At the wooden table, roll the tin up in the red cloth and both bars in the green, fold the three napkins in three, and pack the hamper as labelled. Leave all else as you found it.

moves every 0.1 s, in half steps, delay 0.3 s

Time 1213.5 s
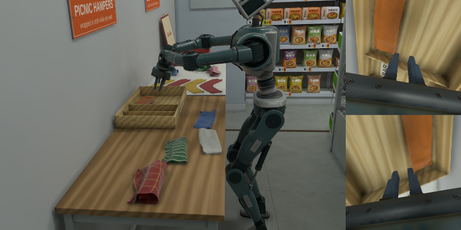C519 R474645812471596503405471512019e548590860 L469645776471596504595529488020e519590706

L502498499499500498500
hold
L500500500
B499500500
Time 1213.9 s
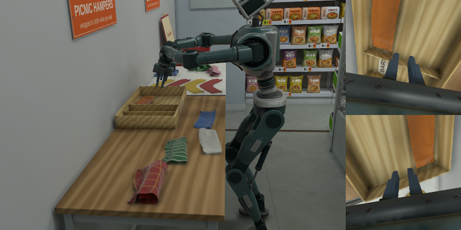C519 R477642812474597503404474512019e548589860 L472642775474596503596526488020e518589706

B496503500
B491508500
R502500499 B484515500
B477521500
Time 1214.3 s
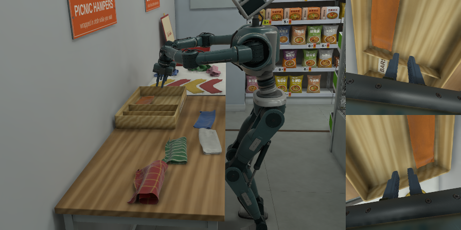C519 R477642812474597504404474512019e548589860 L472642775474597503596526488020e519589706

B471527501
B467531501
B464534501
B462536500
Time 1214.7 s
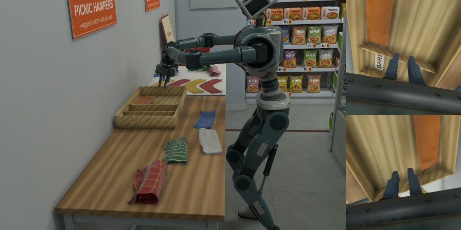C519 R483642804474597503404474512019e556589851 L479642768474597503596526488020e527589697

B461536500
B461536500
B463535501
B466532501
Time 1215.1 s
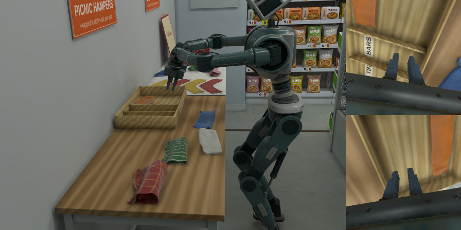C519 R497642788474597503404474511019e569589834 L492642751474597503596526488020e540589680

B469528501
B474523500
B480518500
B487513500
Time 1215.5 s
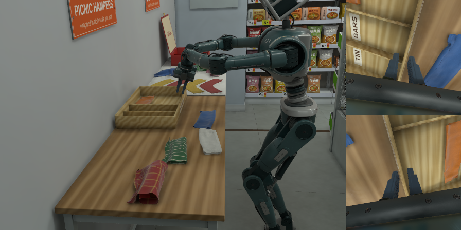C519 R510642771474597504404474511019e582589819 L505642734474597503596526488020e553589664

B494507500
hold
hold
hold
